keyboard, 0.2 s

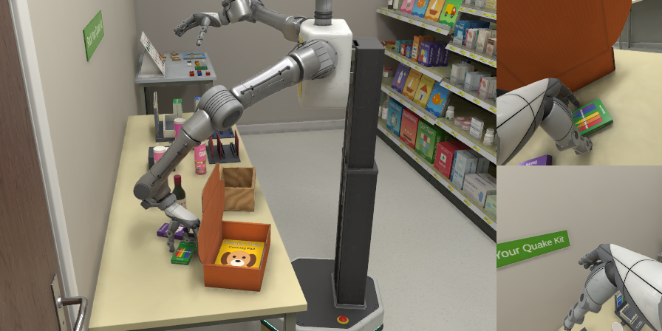R -241 348 2049, -62 64 -44, -72 -25 65, 104, tips 9 -10 133, 25 112 135, 7 113 135, -11 113 131. L -203 890 1355, -3 98 -20, -99 0 17, 49, tips 11 -6 134, 16 -95 136, 7 -47 80, -11 -43 71. Base. Camera 907, 0 41 91, 100 1 0

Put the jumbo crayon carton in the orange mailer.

L> x6 thumb 0 -3 0 index 0 4 0
